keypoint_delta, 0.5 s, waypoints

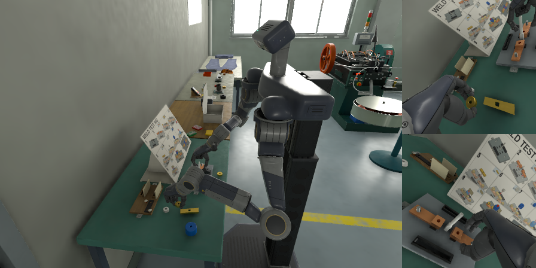R -15 759 1035, 0 100 -3, -99 1 16, 33, tips 16 22 125, 24 71 126, 6 71 125, -10 40 66, -21 39 60. L -111 725 716, 0 100 -1, 74 -1 -68, 20, tips 15 -28 124, 24 -63 125, 6 -63 125, -10 -44 55, -22 -42 51. Base. Camera 805, -1 47 88, 100 2 0

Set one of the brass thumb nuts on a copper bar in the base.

R470445569507501525493500483t499496500i500504500m500504501r500500501l500500500 L559490643495501517507501480t502480494i497510497m500509497r500500500l501501501 B500500500
